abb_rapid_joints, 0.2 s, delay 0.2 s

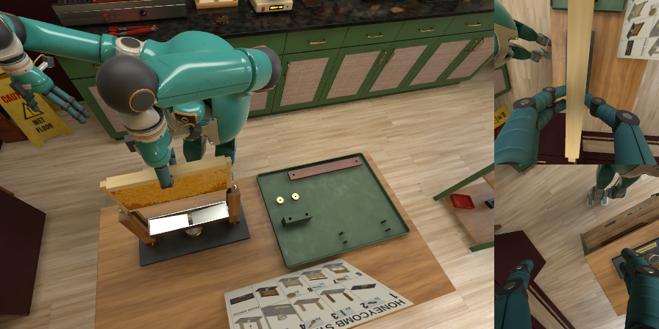R joints 109 90 -60 111 122 -112 -37, 344 -305 1207, 0 0 -100, 0 100 0, 126, tips 0 -75 146, 12 74 147, -12 74 147. L joints 138 39 -99 46 -50 110 64, 508 102 1292, -3 -2 -100, 90 44 -3, 19, tips 0 17 145, 12 -19 147, -12 -20 146. Torso joints 476. Base. Camera 732 289 1742, -53 -5 -85, -18 98 6
T_ROB_R: MoveAbsJ [109.5,90.4,-59.8,110.6,122.0,-112.4,-36.6], vmax, fine, tool0;
T_ROB_R: g_MoveTo 126.1;
T_ROB_R: Set_thumb [0.0,-74.9,145.6];
T_ROB_R: Set_index [11.5,73.7,146.7];
T_ROB_R: Set_middle [-11.5,73.7,146.7];
T_ROB_L: MoveAbsJ [138.4,38.7,-98.9,45.8,-49.5,110.0,63.5], vmax, fine, tool0;
T_ROB_L: g_MoveTo 19.4;
T_ROB_L: Set_thumb [0.0,16.9,145.3];
T_ROB_L: Set_index [11.5,-19.5,146.7];
T_ROB_L: Set_middle [-11.5,-19.6,146.5];
Set_torso [476.1];
Set_base [0.0,0.0,0.0];

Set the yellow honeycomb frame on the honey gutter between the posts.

T_ROB_R: MoveAbsJ [109.4,90.5,-59.8,110.7,122.0,-112.3,-36.6], vmax, fine, tool0;
T_ROB_R: Set_index [11.5,73.6,146.8];
T_ROB_R: Set_middle [-11.5,73.6,146.8];
T_ROB_L: MoveAbsJ [137.9,42.0,-98.1,51.2,-48.9,106.6,65.4], vmax, fine, tool0;
T_ROB_L: g_MoveTo 4.4;
T_ROB_L: Set_thumb [0.0,-12.8,128.4];
T_ROB_L: Set_index [11.5,7.4,134.8];
T_ROB_L: Set_middle [-11.5,7.3,134.5];
Set_base [-0.2,0.0,0.0];
